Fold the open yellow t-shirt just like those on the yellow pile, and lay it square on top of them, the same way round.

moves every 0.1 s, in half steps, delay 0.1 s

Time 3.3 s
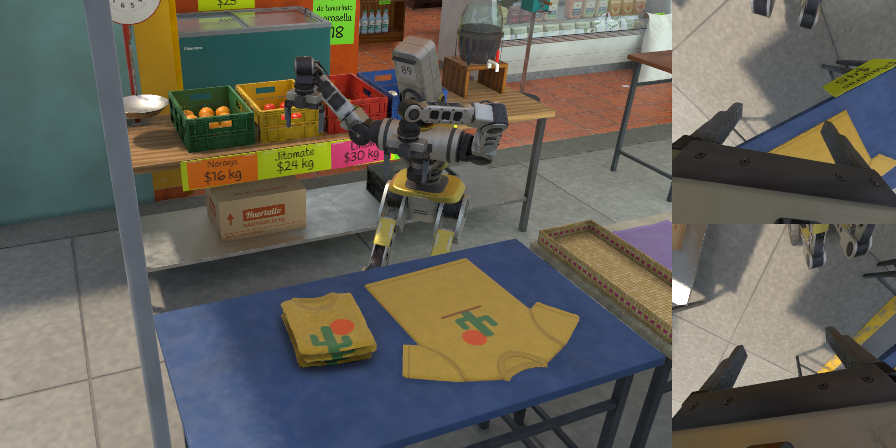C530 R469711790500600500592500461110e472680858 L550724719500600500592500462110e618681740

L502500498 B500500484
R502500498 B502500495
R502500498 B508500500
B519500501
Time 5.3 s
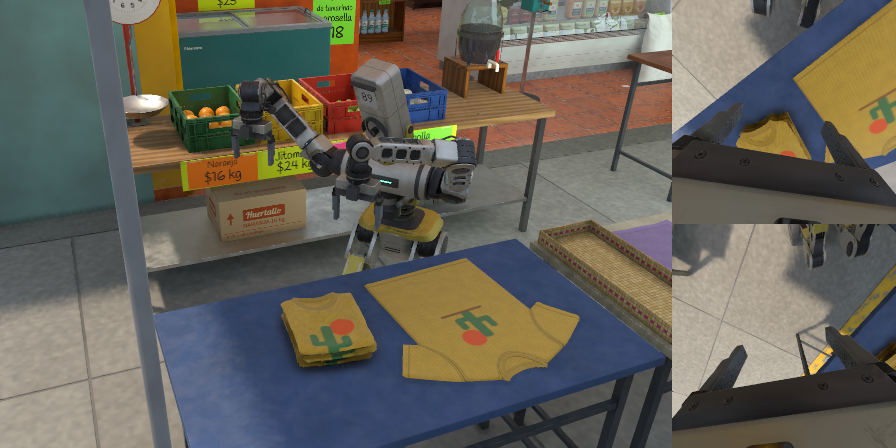C530 R435712716500600500591500459110e439680785 L513724644500600500591500459110e582681664

hold
hold
hold
hold
R500496500 L500496500
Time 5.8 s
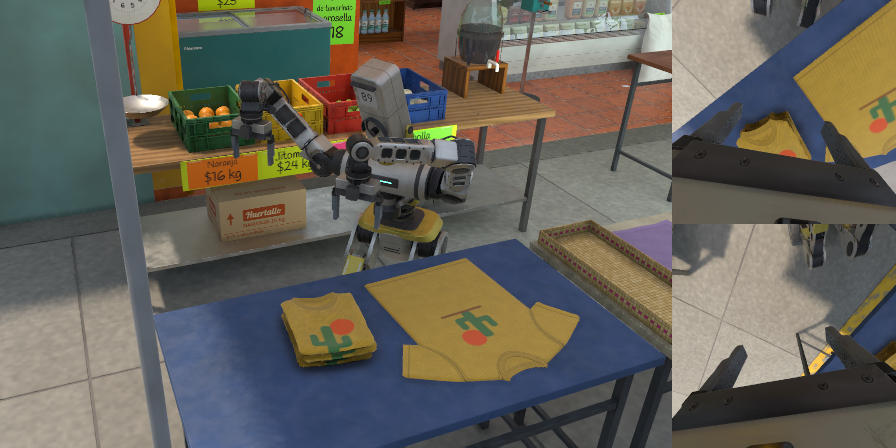C530 R435711717500600500591500459110e439680785 L514724645500600500591500459110e582681664

R500486500e500486500 L500486500e500486500
R500472500e500470500 L500472500e500470500
R500458500e500458500 L500458500e500458500
R500448500e502454498 L500448500e498456502
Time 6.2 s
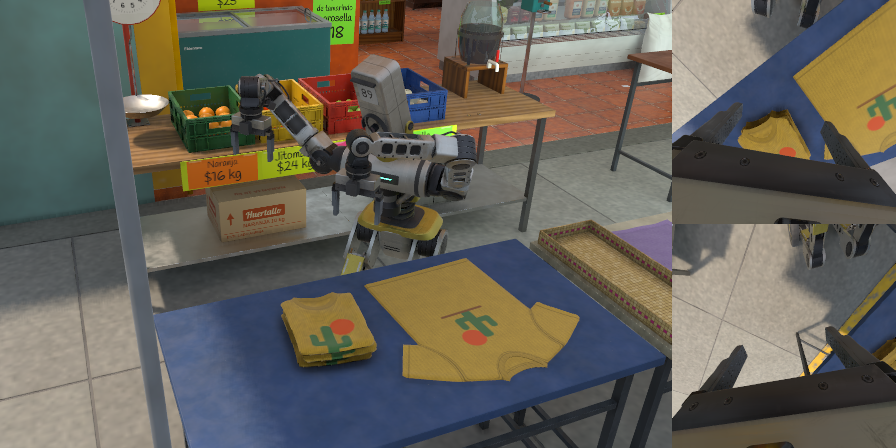C530 R435707717500600500591500459110e439677785 L514720644500600500591500459110e582678664

R500448500e502454498 L500448500e498456502
R500456500e500458500 L500456500e500458500
R500458500e500458500 L500458500e500458500
R500460500e500458500 L500460500e500458500
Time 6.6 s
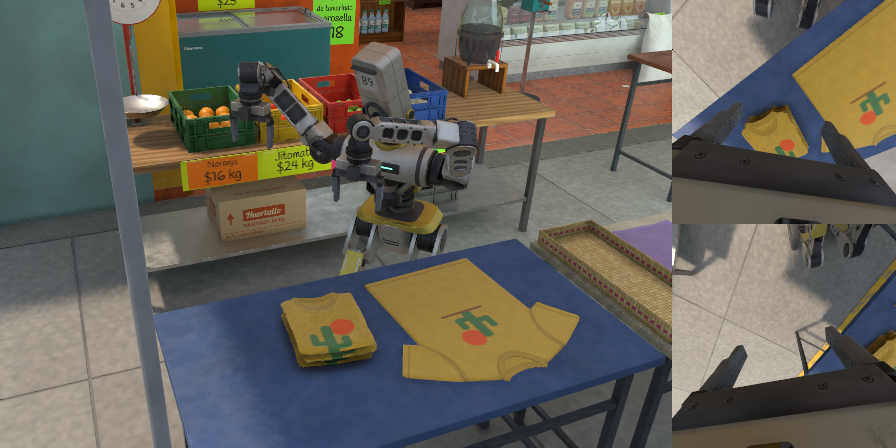C530 R435695717500600500591500459110e440665784 L514708644500600500591500459110e582667664

R500460500e500458500 L500460500e500458500
R500458500e500458500 L500458500e500458500
R500458500e500458500 L500458500e500458500
R500462500e498460500 L500462500e500460498
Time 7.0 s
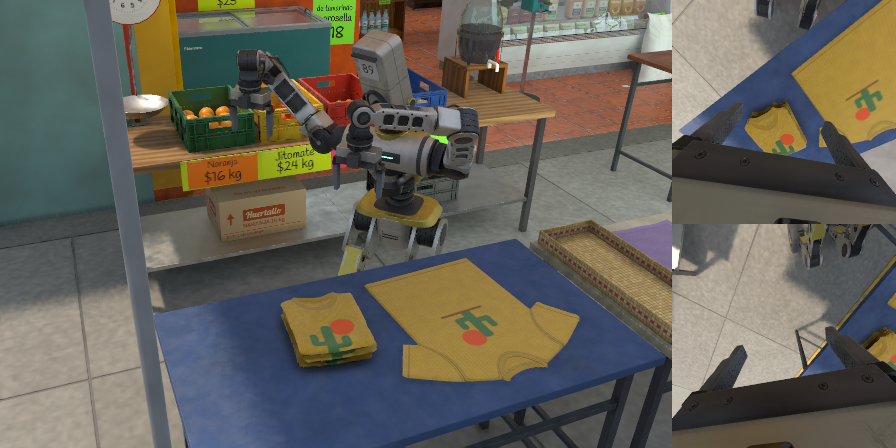C530 R435687717500600500591500459110e440658784 L514700644500600500591500459110e582660664

R500474500e496464502 L500474500e502462496
R500488500 L500488500
L500498500
hold
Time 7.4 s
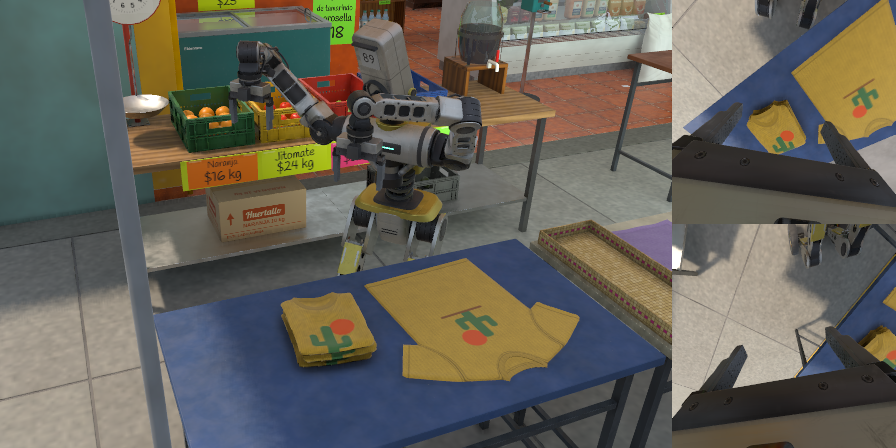C530 R435683717500600500591500459110e439651785 L514696645500600500591500459110e582652664

hold
hold
hold
B499500507
B499500521
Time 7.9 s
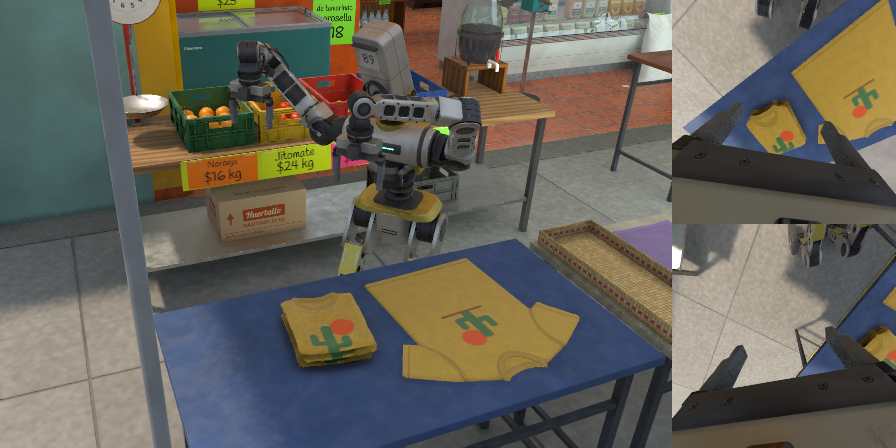C530 R435683717500600500591500459110e439651785 L514696644500600500591500459110e582653664

B500500537
R502500496 L502500498 B501500550
L502500498 B500500560
B500500568
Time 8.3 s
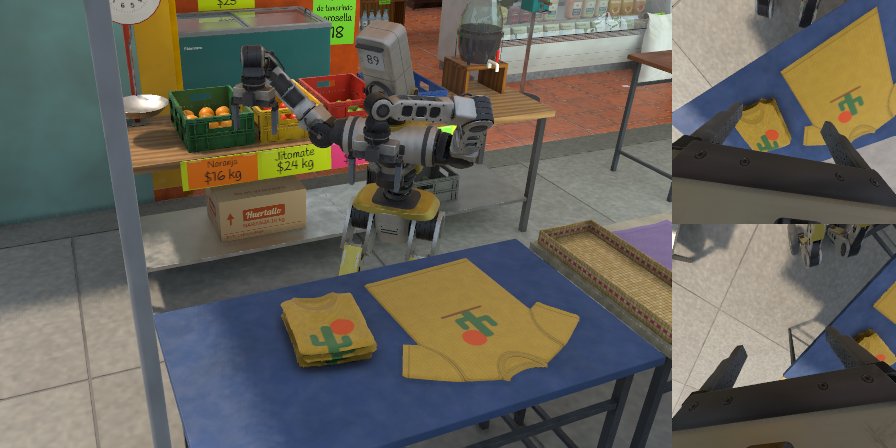C530 R440683703500600500595500470110e437651774 L527696641500600500596500471110e591653668

B500500572
L502500500 B500500571
B500500566
B500500558
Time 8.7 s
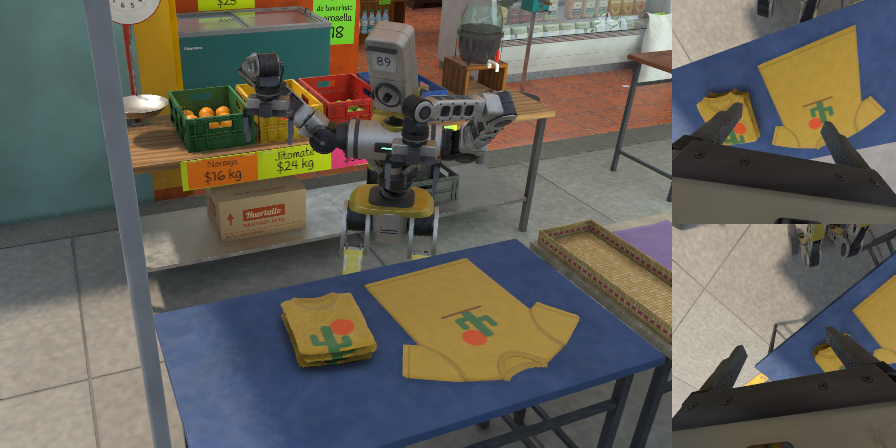C530 R455683680500600500600500493110e435651746 L554696640500600500600500494110e611653682

B500500546
L498500500 B500500532
B500500517
R498500502 L496500500 B501500504
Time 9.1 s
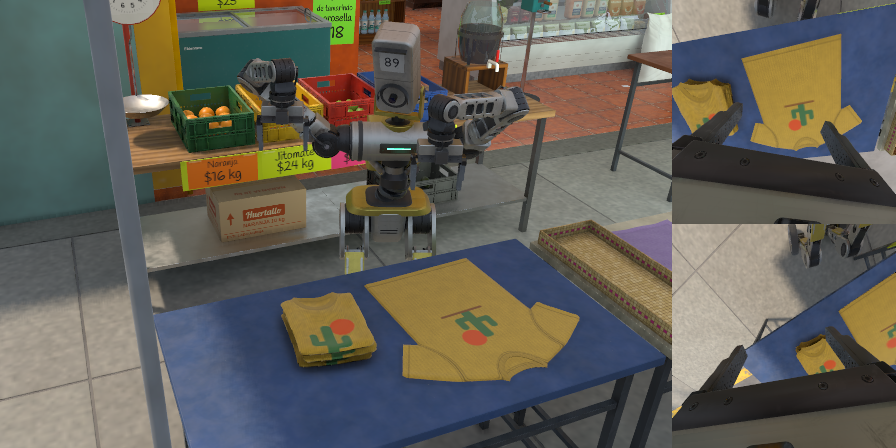C530 R463683671500600500600500503110e436651735 L565696642500600500600500504110e618653689

B503500498
R498500500 B503500497
L500500498
B501500500
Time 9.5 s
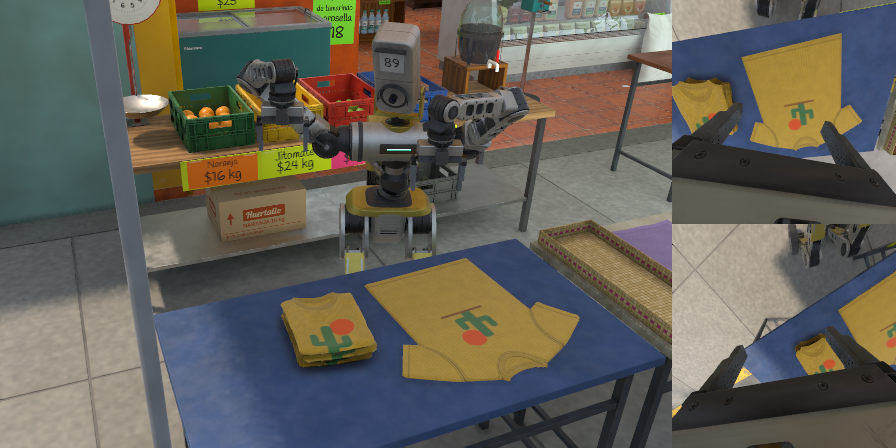C530 R462683671500600500600500503110e436651734 L564696640500600500600500504110e618653688

B502500500
B503500499
B504500498
B504500498
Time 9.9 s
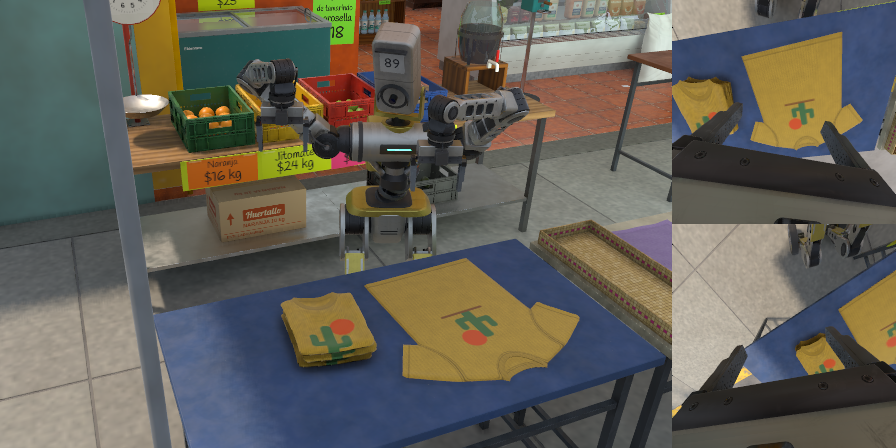C530 R462683670500600500600500503110e436651733 L564696639500600500600500503110e617653687

B505500497
B506500497
B507500496
B508500496
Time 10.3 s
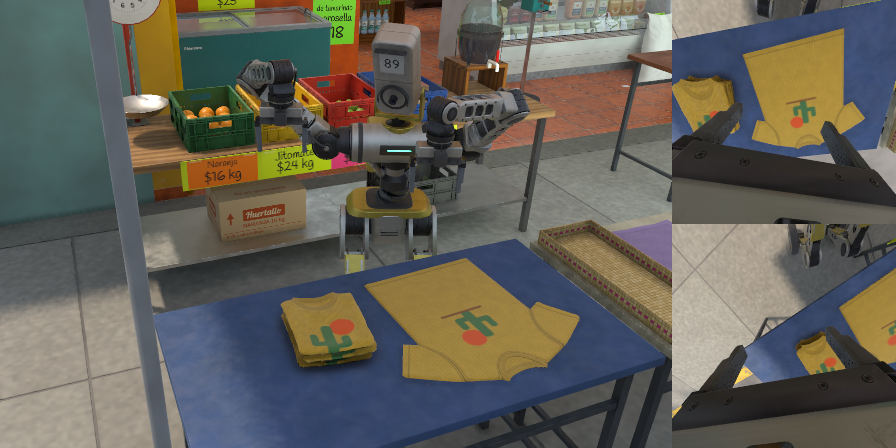C530 R462683669500600500600500502110e436651732 L563695637500600500600500502110e617653684

B509500496
B509500496
B509500495
B510500495
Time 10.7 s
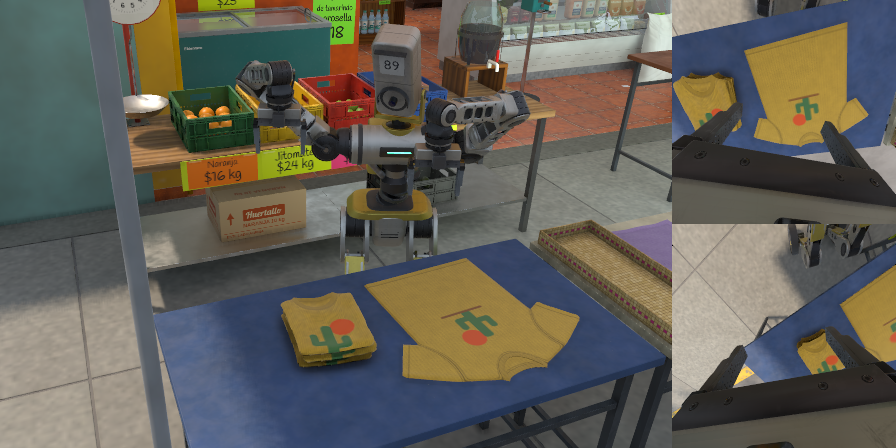C530 R461683666500600500600500501110e436651730 L562696633500600500600500501110e616653680

B510500495
B510500495
B511500494
B511500494
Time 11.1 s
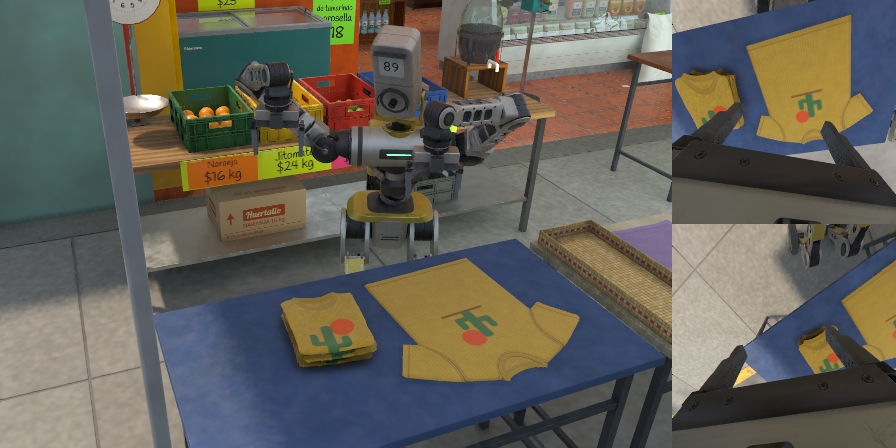C530 R459683663500600500600500499110e436651727 L560695628500600500600500499110e615653673

B511500494
B511500495
B511500495
B511500495
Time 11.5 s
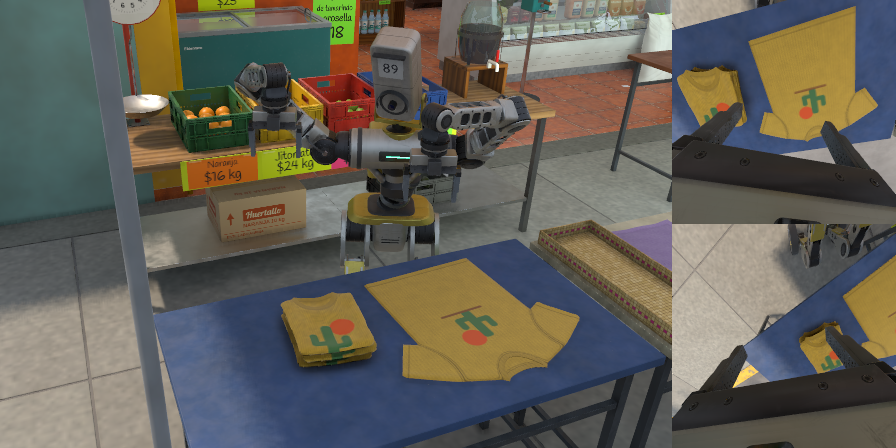C530 R458683659500600500600500497110e436651724 L558695623500600500600500498110e614653667

B510500494
B510500495
B509500495
B509500495
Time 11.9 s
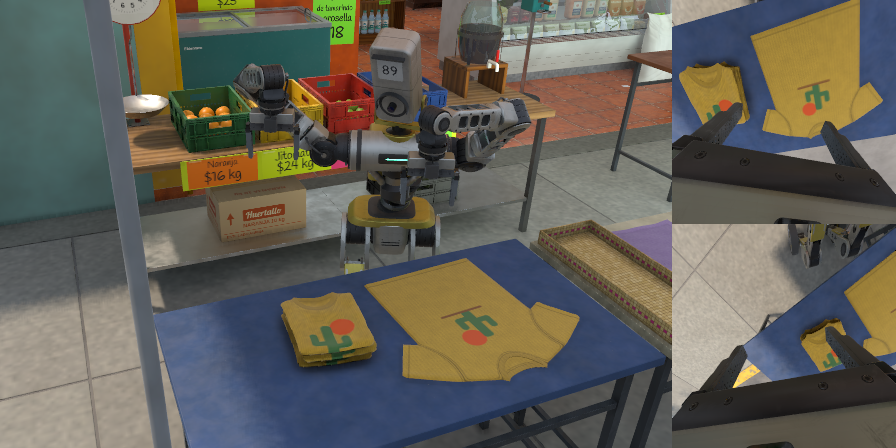C530 R457683657500600500600500496110e435651722 L557695619500600500600500496110e613653663

B508500496
B508500496
B507500497
B506500497
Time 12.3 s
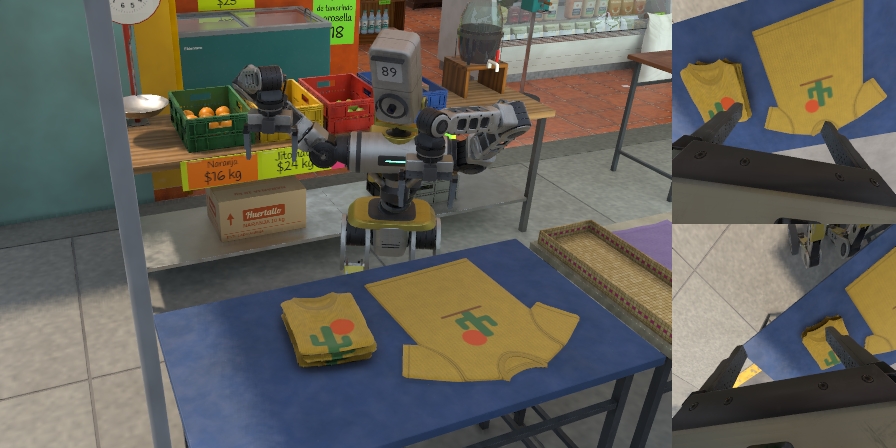C530 R456683654500600500600500494110e435651719 L555696615500600500600500495110e612653658

B505500497
B504500497
B504500498
hold
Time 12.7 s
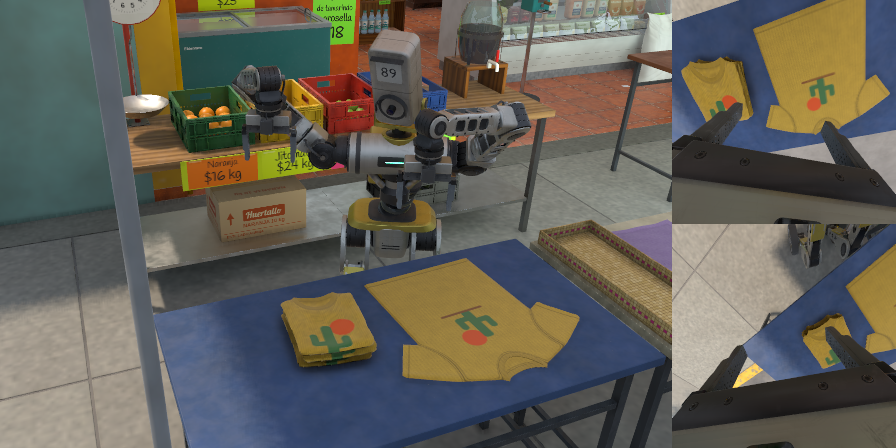C530 R455683653500600500600500494110e435651718 L554695613500600500600500494110e611653655

B502500499
hold
hold
hold
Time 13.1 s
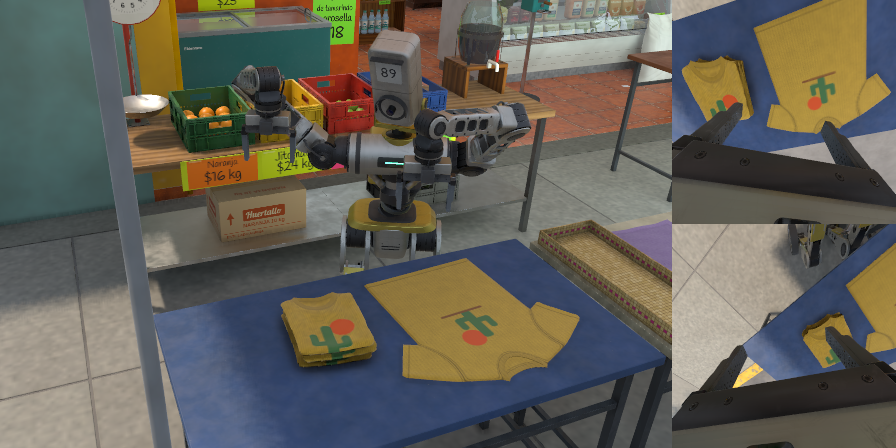C530 R455683652500600500600500494110e435651718 L554696612500600500600500494110e611653655

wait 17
R502500498498502498500
R506502496496506494500
R510504494494510488500
R514506492491516482500e492510512
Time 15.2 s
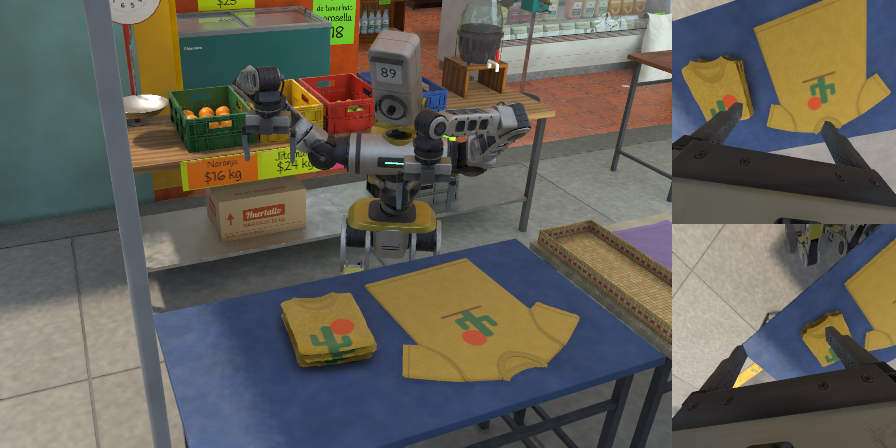C530 R455683652502600499600498492110e434652718 L554695612500600500600500494110e611653655

R520506487489522476500e490512516
R526504485487526470500e487516518
R531500481487530462500e483522521
R537494479487534454500e481528523
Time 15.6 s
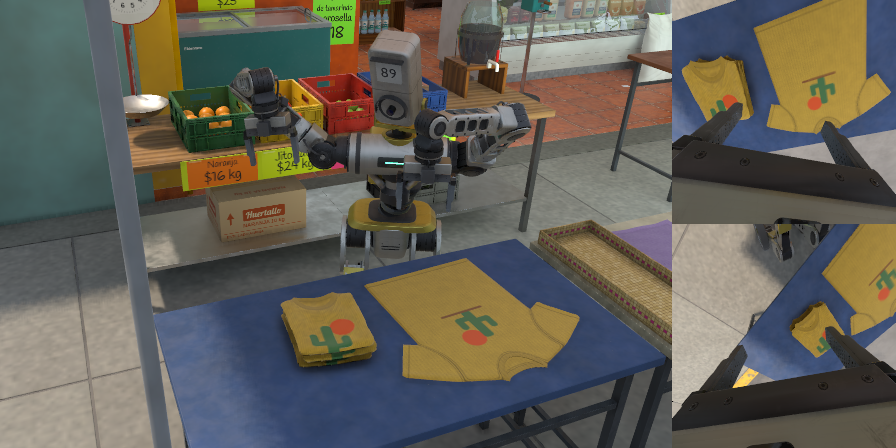C530 R459684649518598490595480478110e432655721 L554695612500600500600500494110e611653655

R541486475488540448500e481532523
R543478471490544440500e479536523
R545468469494546432500e477542523
R543456469500548424500e475546521
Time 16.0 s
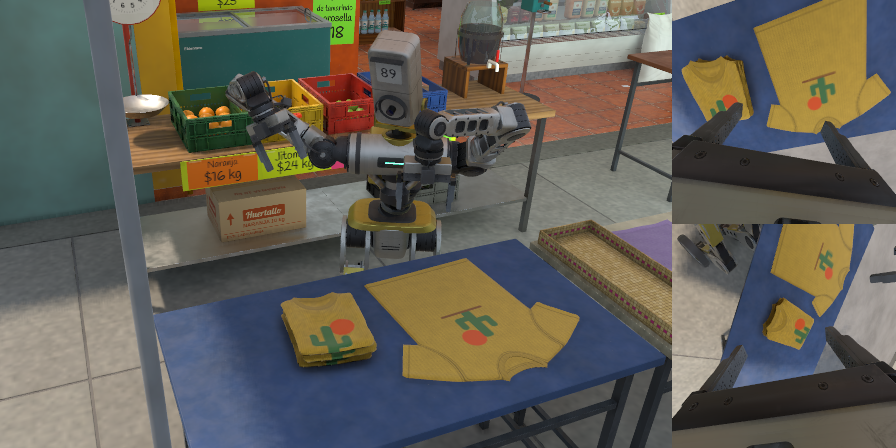C530 R468681644547584472571445456110e428661725 L554696612500600500600500494110e611653655

R539444467507548414500e474550517
R531432467513546406500e476552513
R521424467521542399500
R509418468529536391500
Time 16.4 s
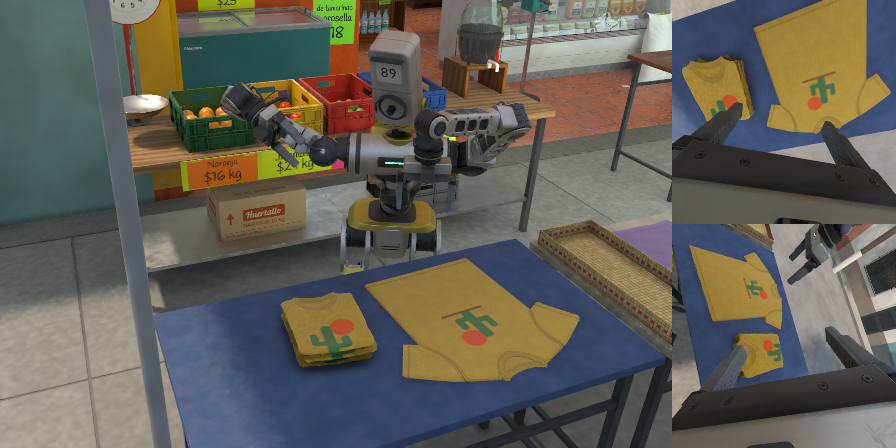C530 R477668636577540451498423436110e422674730 L554696612500600500600500494110e611653655

R495416464539530385500
R483422462546524381500e482556489
R473432461552516378500e481562481
R465446457556506374500e483560474
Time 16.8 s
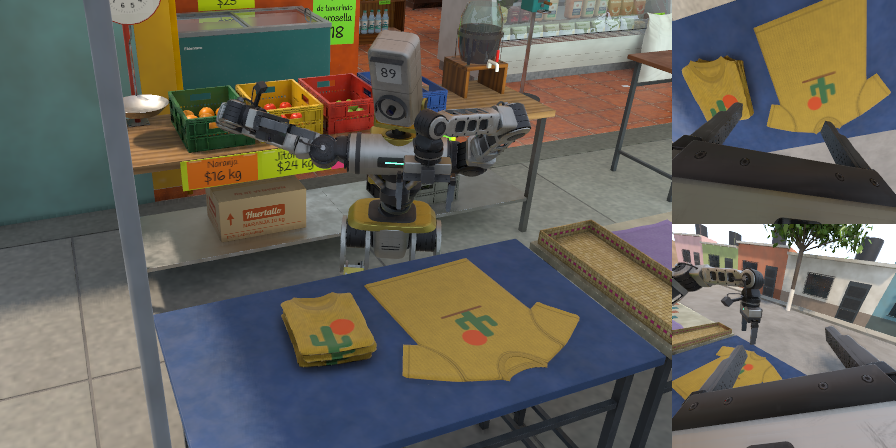C530 R475651629577488438437478426110e417687727 L554696612500600500600500494110e611653655

R463466451562498374500e487552468
R466490445568492376500e489550462
R476512441572486378500e491546454
R490534438574482382500e494542448
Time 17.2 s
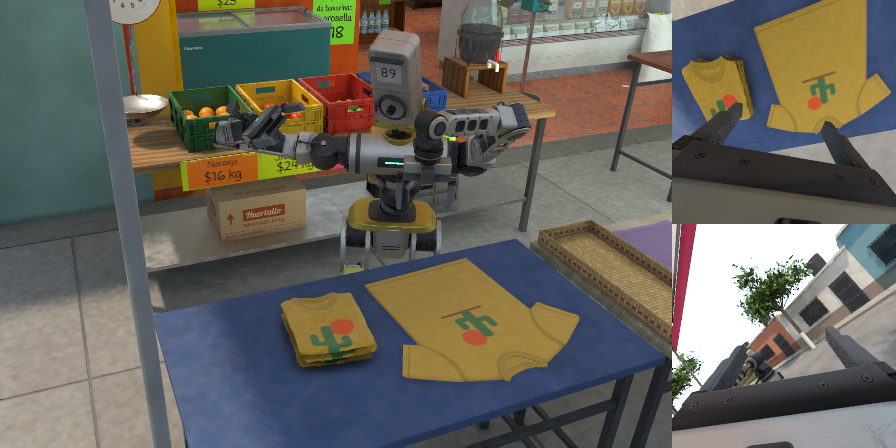C530 R469645620556461427453558433110e415695722 L554696612500600500600500494110e611653655

R508556438579480388500e498536442
R528578439583480393500e502526440 Le502498498
R548600445587482401500e504518436
R569620454591486411500e508512432
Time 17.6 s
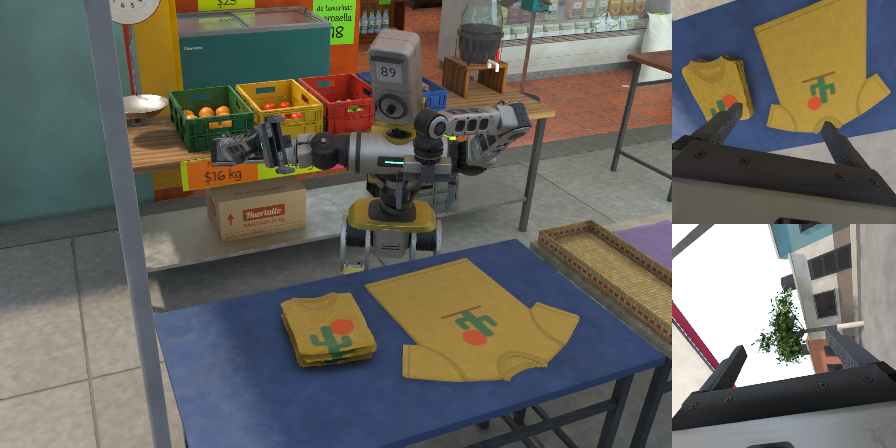C530 R470656606537471412530594482110e415703710 L554695612500600500600500494110e611652654

R585640465598488423500e512504428
R596650485602492437500e516496425
R600654509603496453500e522490423
R597650535601500469500e524484425
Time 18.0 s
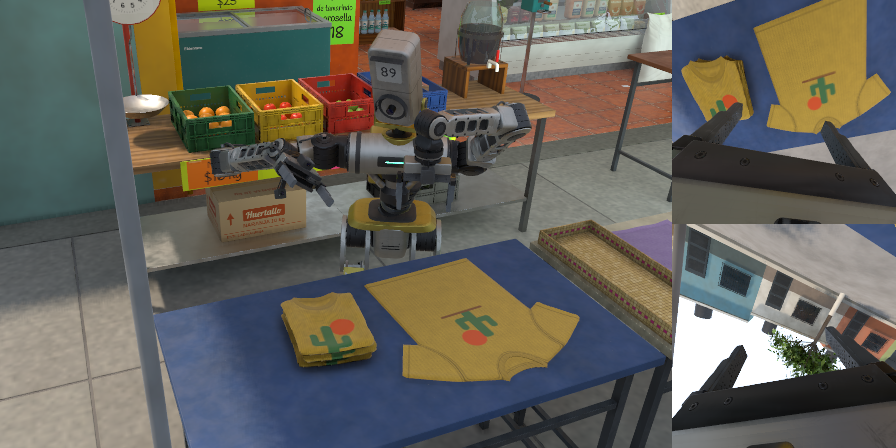C530 R488685599540516410575552542110e418704695 L554696612500600500600500494110e611653654

R586640557598504483500e528476433 Le500498502
R568626574590510495500e528470441
R547610585582512508500e528470447
R527592589575514516500e531466453
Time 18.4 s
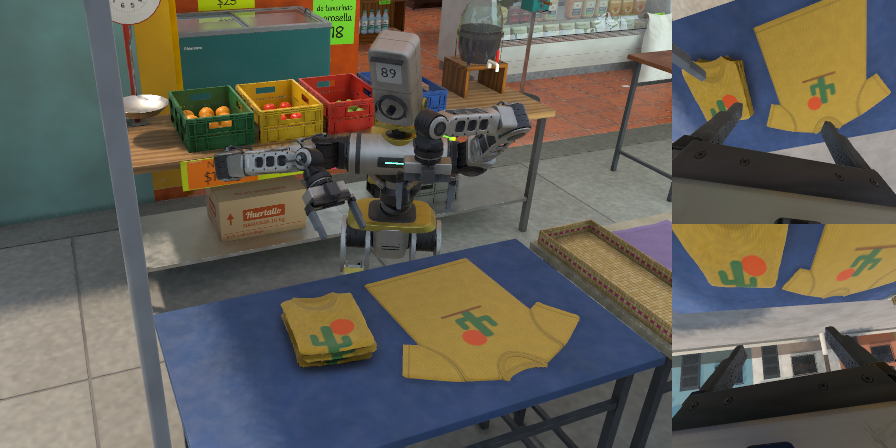C530 R508718613542570443582498557110e426698678 L554696612500600500600500494110e611653655

R511574590565516522500e531464459
R499558584555516526500e529466465
R488544574547514527500e527470471
R484532565539514527500e521472477
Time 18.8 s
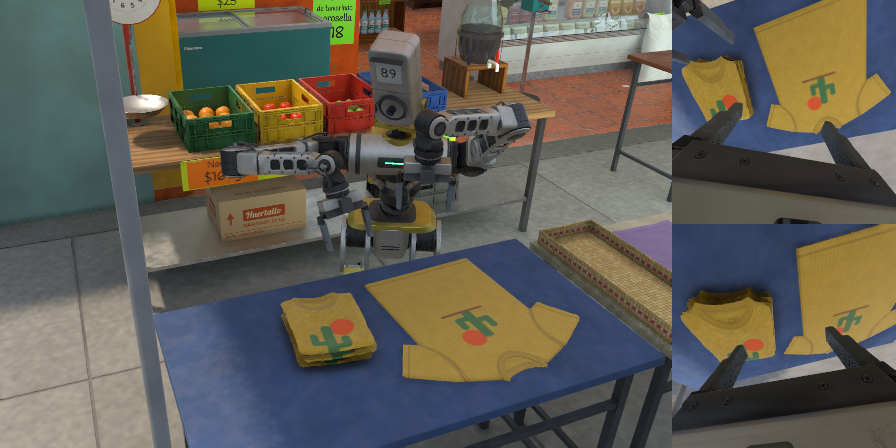C530 R509733631523595477589489544110e431691671 L554695612500600500600500494110e611653655

R482522555531512525500e519476481
R481514543523510521500e518482485
R485508532517506518500e514484490
R489504522512504512500e512490492
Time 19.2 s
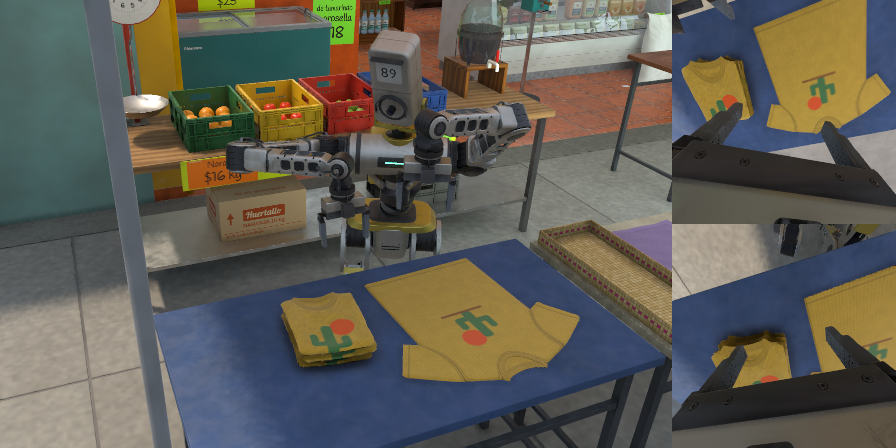C530 R505737642505600496594497534110e435686668 L554695612500600500600500494110e611653655

R494502510506502506500e506494496
R498502502502502502500
hold
hold
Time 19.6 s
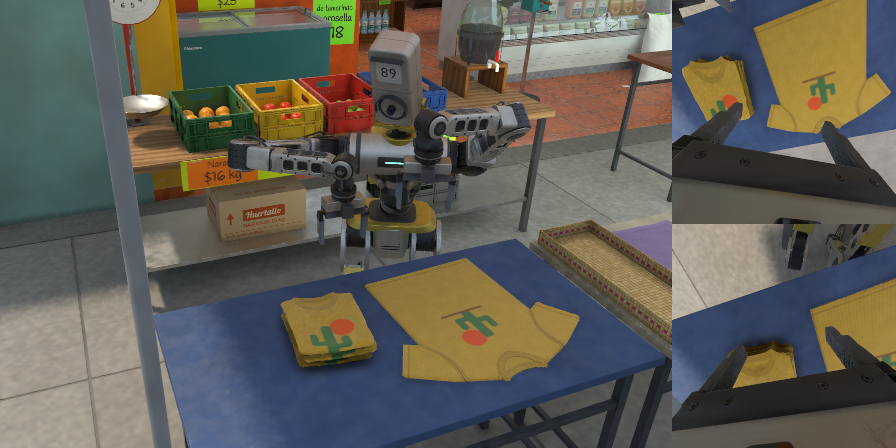C530 R504738644500600500595500532110e436686667 L554695612500600500600500494110e611653655

R506500502500498500500 L508506488500498500500
R512500504500498500494 L517514475498496500494
R522500503500498500500 L529524461496492500500
R528502505500498500494 L536530449494490498494
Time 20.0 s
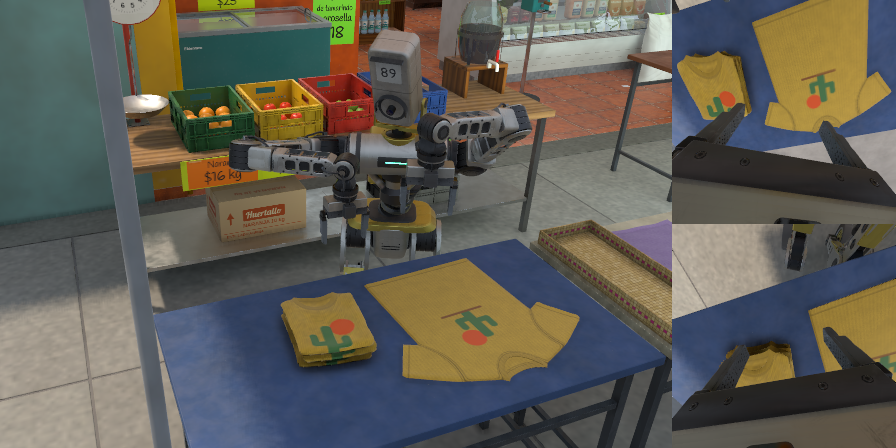C530 R507738645500600500594500533104e438685665 L557698608500600498600500497104e612655653

R534506507500496500500 L544540437494488498500
R538510509500496500495 L548548431494486498495
R538512509500496500500 L548552429492484498500
R538514509500496500494 L548554433492484498494
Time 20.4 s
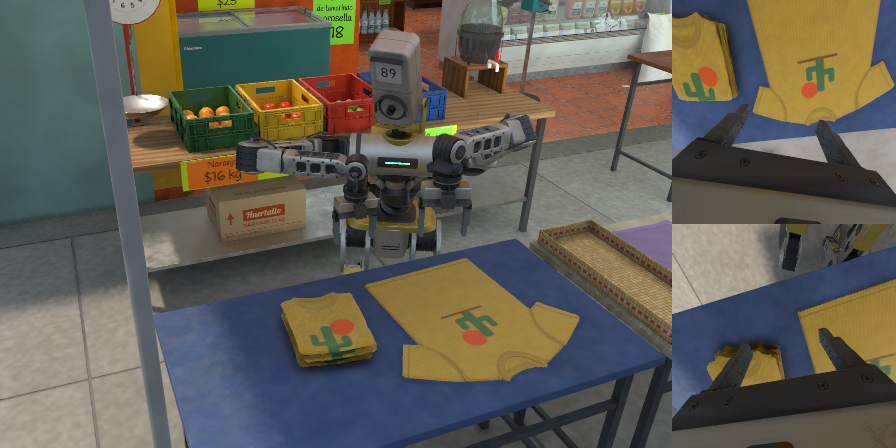C530 R515739647500600500593500536093e444685660 L567708594502600494600499507093e615661649

R536516507500496500500 L544558437492486498500
R536518507500496500494 L542560439492486498494e504528484
R534522507500496500500 L538562441492484498500e500528486
R532524507500496498494 L536562445492484498494
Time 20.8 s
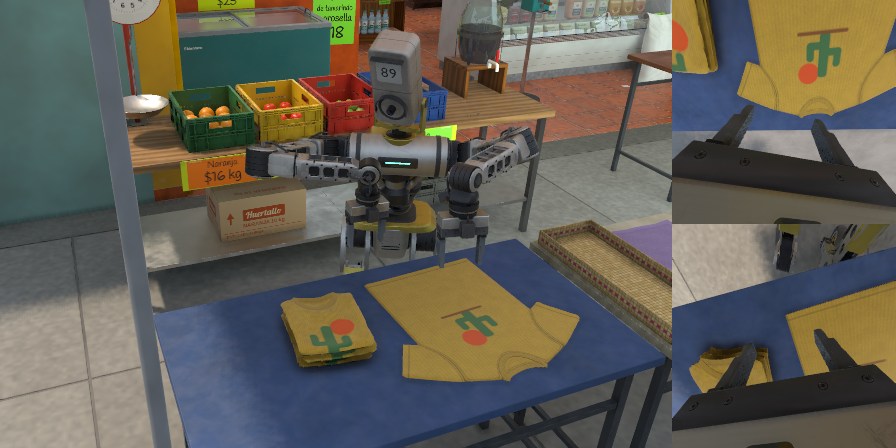C530 R522743648499600500592501539081e451685655 L576721580504599489598498519081e616667645

R532526507500496498500 L532564449492486498500
R532528507500496500495 L531566453490486498495
R530530507500496500500 L529568455490484498500
R530530507500496500494e530508483 L527570459492484498494
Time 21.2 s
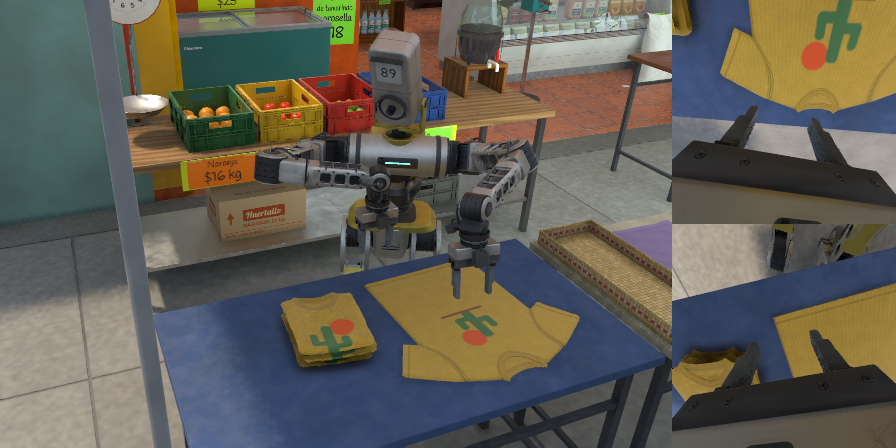C530 R528749650500600500591500541070e456687651 L582733571506599484596498528070e615673643

R528532505500496500500e530510483 L523570461492486498500
R526534505500496500494e528512485 L519570465492486500494
R526536505500496498500 L517572467492484500500
R526540505500496500500 L515576472492486498500
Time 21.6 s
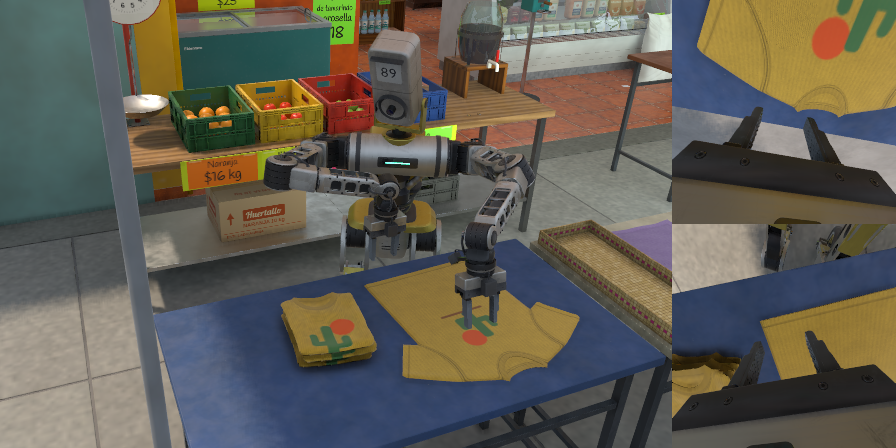C530 R534756651500600500590500544058e462690648 L587749563509598480592499539058e614682639

R524544505500496500500 L511574474494490498500
R522550505 L509576480496494500500
R520554503 L508572484498496500500
R516556504500500500497 L506564488500498500497
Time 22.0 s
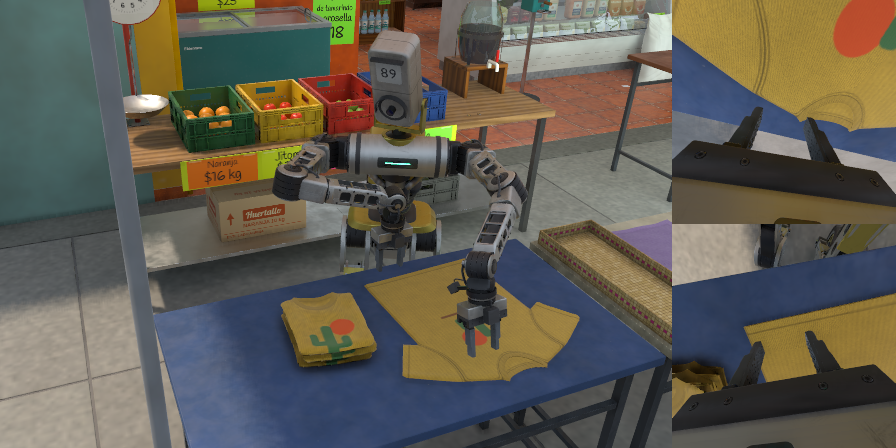C530 R539766652500600500589500546058e469695645 L590765558511597477589500545058e610693636

R510546502500500500497 L502548492500500500497
R506532502 L500534496
R504516500 L500516498
R502506500
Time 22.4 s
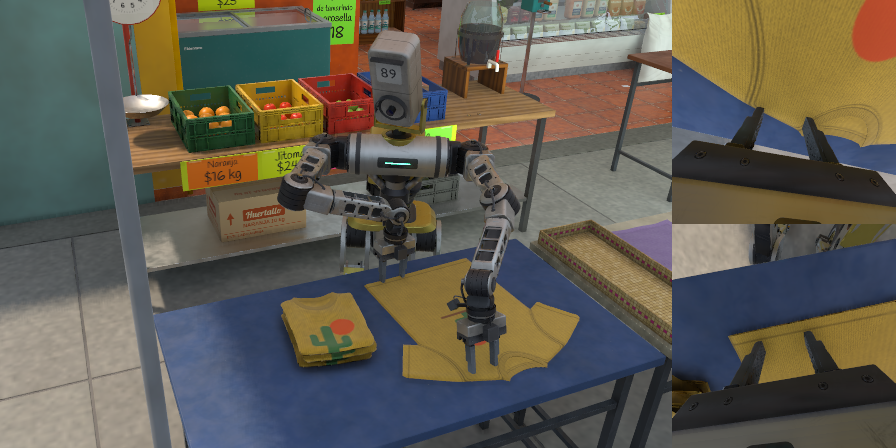C530 R541775653499600500589501546055e473701644 L590775557511597477589500546055e606702635

L500500500
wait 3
R500504500 L500504500
R500510500500500498500 L500510500
R500516500 L500514500
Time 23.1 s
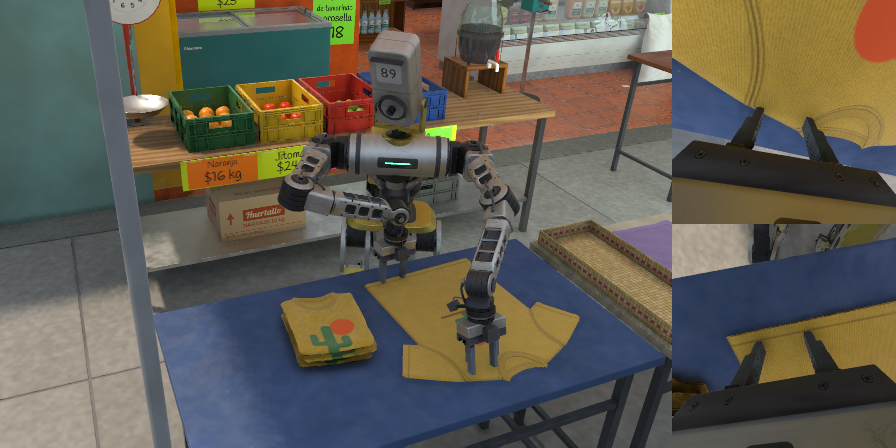C530 R541775653499600500589500546055e473702644 L591775557511597477589500546055e606702635

R500516500 L500514500498500498500
R500514500 L500514500
R500512500500502500500 L500514500
R500510500
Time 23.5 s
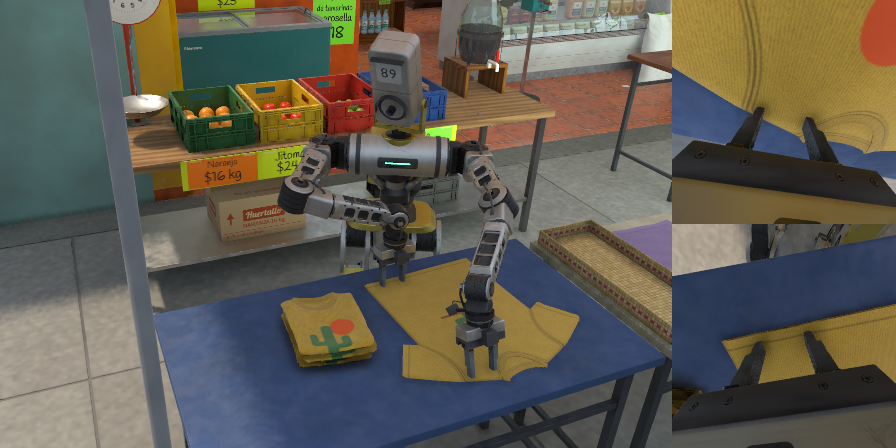C530 R542778653500600500589500546055e473704644 L591778557512596476589500546055e606704635

hold
hold
R500510500500500500493 L500510500502502500493
hold
hold
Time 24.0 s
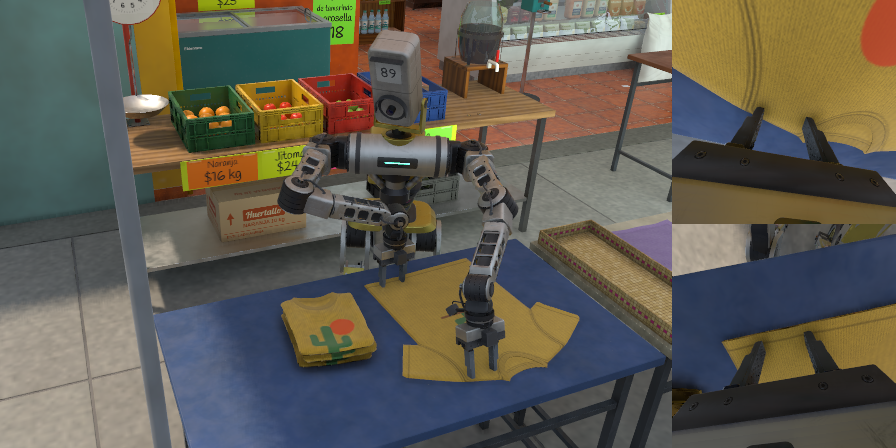C530 R542778653500600499589500546049e473704644 L590778557512596476589500545049e605704635

hold
R500510500502500500493 L500510500500500500493
hold
hold
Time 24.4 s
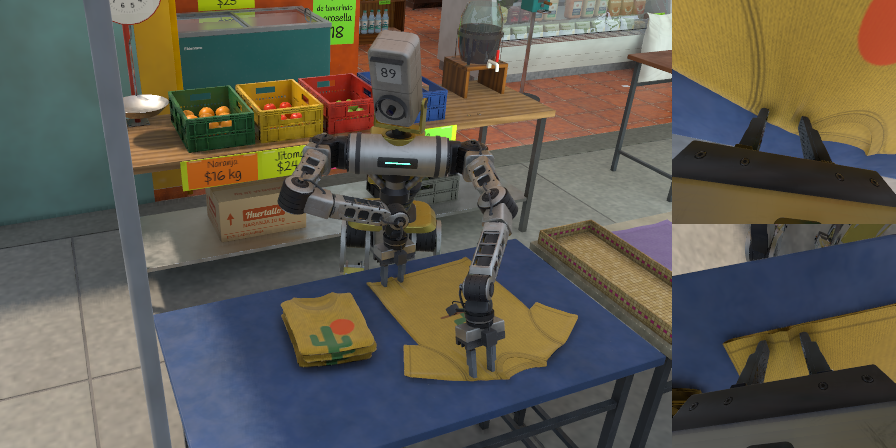C530 R542778653500600500589500546044e473704644 L590778557512596476589500545043e605704635

hold
R498510500500500500492 L502510502502500500493
hold
hold
hold
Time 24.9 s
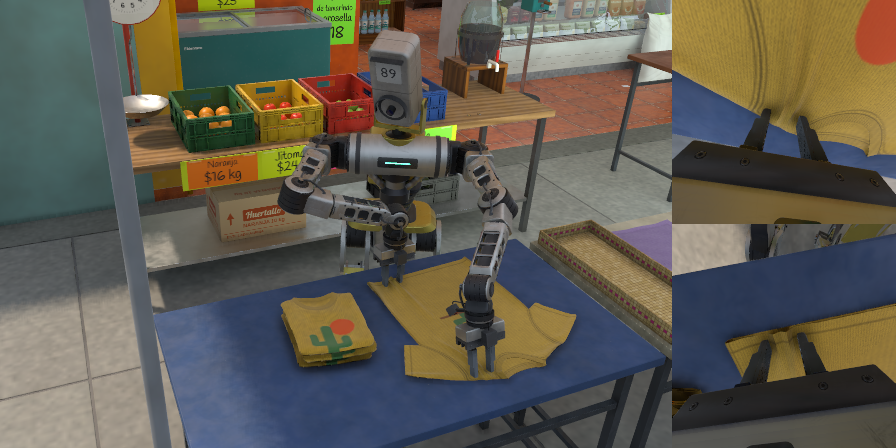C530 R542778653500600499589500546037e473704644 L590778557512596476589500545037e606704635

R500510500502500500493 L500510502502500500494
hold
hold
hold
R498510500500500500492 L500510500500500500492
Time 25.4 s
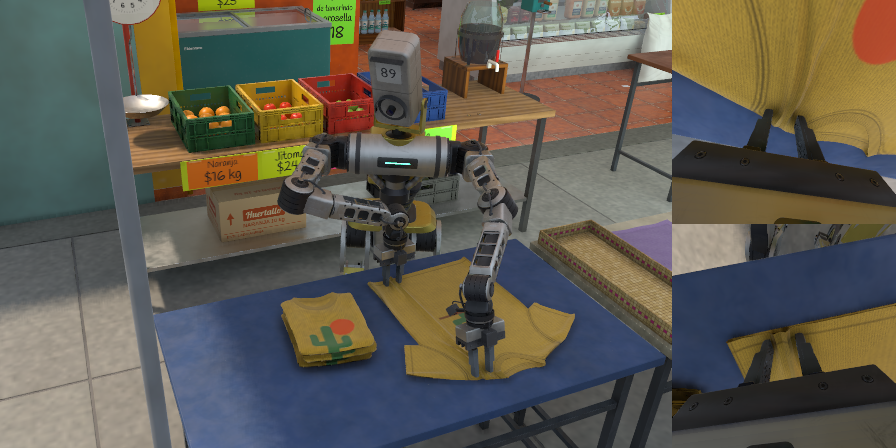C530 R542778653500600500589500546032e473704644 L590778557512596476589500545032e605704635

hold
hold
hold
R500510500502500500493 L502510502502500500494
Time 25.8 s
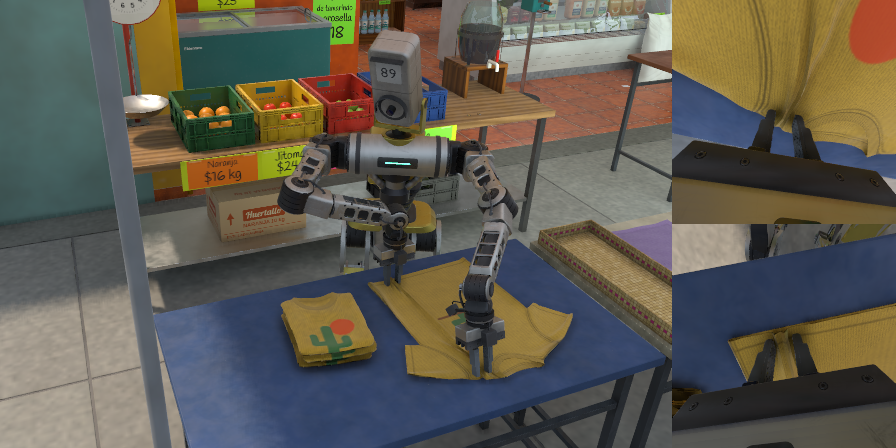C530 R542778652501600499589500546025e473704644 L590778557512596476589500545025e606704635

hold
hold
hold
R498510500500500500492 L500510502502500500492
hold
